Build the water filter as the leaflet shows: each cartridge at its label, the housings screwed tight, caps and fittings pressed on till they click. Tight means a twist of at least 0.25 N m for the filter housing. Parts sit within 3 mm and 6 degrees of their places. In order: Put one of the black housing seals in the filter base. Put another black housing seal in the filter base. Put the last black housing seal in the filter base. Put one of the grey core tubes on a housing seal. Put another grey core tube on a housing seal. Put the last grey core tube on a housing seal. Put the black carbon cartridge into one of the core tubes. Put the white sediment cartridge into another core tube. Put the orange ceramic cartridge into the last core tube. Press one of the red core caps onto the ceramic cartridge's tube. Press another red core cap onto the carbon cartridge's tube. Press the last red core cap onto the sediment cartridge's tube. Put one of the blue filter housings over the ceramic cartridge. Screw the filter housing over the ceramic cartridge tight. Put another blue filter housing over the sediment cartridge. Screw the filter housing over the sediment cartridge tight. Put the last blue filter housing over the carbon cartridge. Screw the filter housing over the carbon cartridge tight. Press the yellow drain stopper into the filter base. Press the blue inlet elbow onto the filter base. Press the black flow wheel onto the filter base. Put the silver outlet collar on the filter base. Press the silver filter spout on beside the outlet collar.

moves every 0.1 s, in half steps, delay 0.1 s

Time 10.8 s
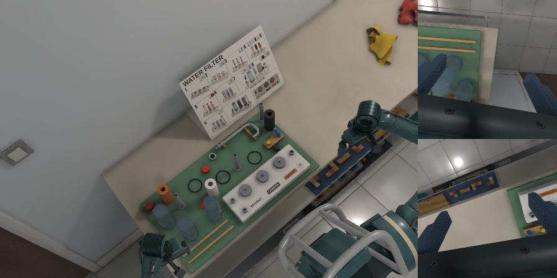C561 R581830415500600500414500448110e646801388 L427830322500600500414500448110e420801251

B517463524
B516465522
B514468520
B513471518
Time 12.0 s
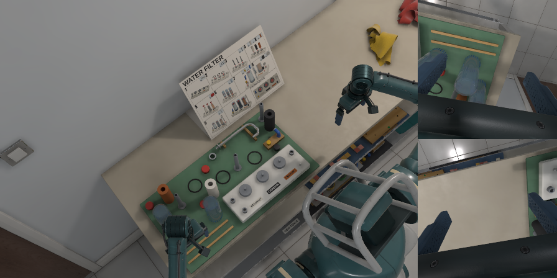C561 R582830445500600500422500438110e650801427 L441830333500600500422500438110e444801262

hold
hold
hold
R476508496500500500460
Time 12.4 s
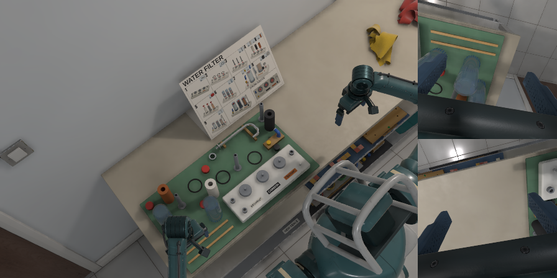C561 R582830445500600500422500438110e650801427 L441830333500600500422500438110e444801262

R450518491500500500460
R420528485500500500460
R404534483500500500460
R396538481500500500460
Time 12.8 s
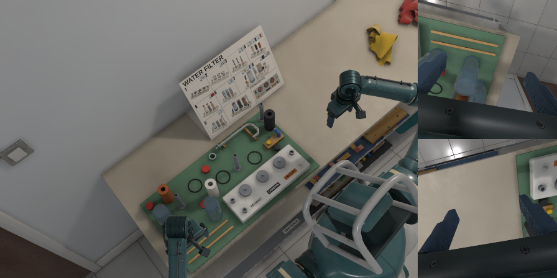C561 R570835443500600500422500438081e643800431 L441830333500600500422500438110e444801262

R394538481500500500460
R394536481500500500460e406496531
R396538481500500500460e402498525
R396536481500500500466e402498517
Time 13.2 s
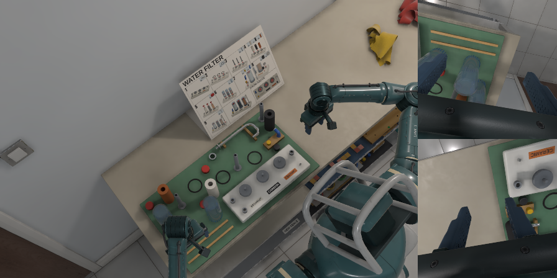C561 R548843439501600500422501438045e624800439 L441830333500600500422500438110e444801262

R394538481e398504511
R394536483
R396538483502500502500
R398544485
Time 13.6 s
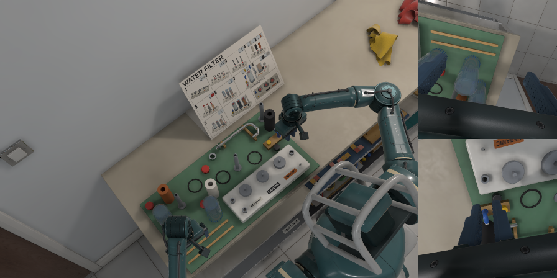C561 R527850435502600499422501438016e603800441 L441830333500600500422500438110e444802263

R402550487
R408562493
R416574499
R430586507
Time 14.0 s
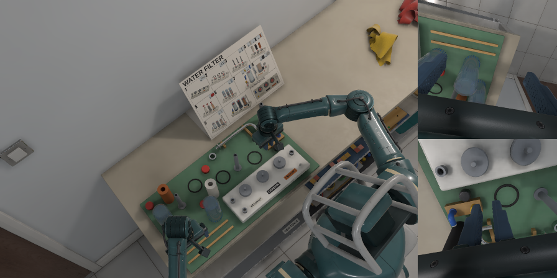C561 R507862432501600500422501438016e583805439 L441830333500600500422500438110e444802263

R444590511e440542475
R462580514e456534479
R476562514
R490536510502500500500
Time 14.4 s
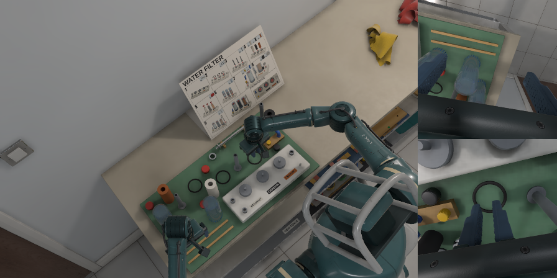C561 R496879433501600500422501438016e571813434 L441830333500600500422500438110e444801262

hold
R500500502
hold
R500504500
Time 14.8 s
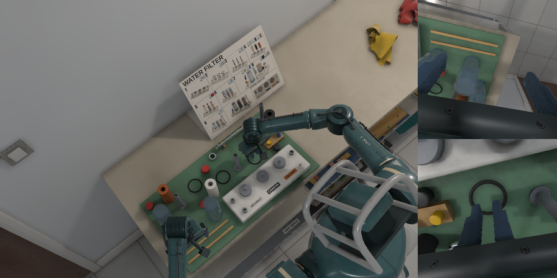C561 R495882434502600500422501438016e569816432 L441830333500600500422500438110e444801262

R500516500
R500530498500500502500
R500538498
R500534498
